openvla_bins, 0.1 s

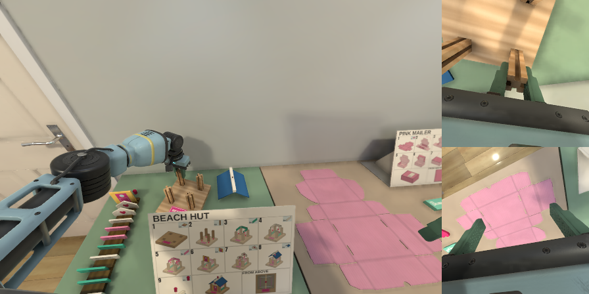R 489 183 299, 1 78 62, -100 -5 8, 110. L -203 140 741, 0 79 62, -96 -18 23, 25. Base. Head 5 38. Camera 660, 0 -79 -62

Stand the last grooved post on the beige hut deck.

128 128 128 128 128 128 255 128 121 123 128 128 128 106 128 128 128 128 128
